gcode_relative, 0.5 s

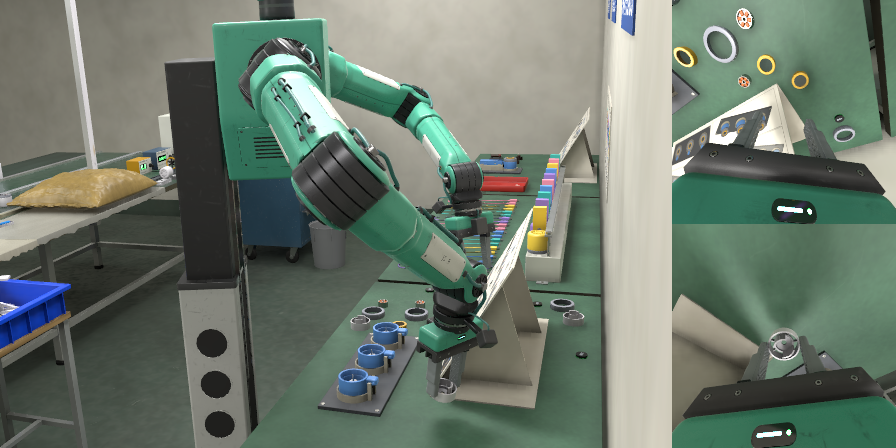R 335 -358 70, -11 13 -99, -78 -62 0, 44. L 469 128 119, 10 -18 -98, 86 51 -1, 61. Base. Camera 195 -1530 684, -3 96 -26, 100 2 -5

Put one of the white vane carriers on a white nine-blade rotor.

T1 G91 G1 X-95.1 Y47.0 Z17.3 A-6.9 B-6.1 C5.1 S34.7
T2 G91 G1 X111.6 Y12.6 Z-17.8 A-3.2 B-1.9 C-10.8 S61.3
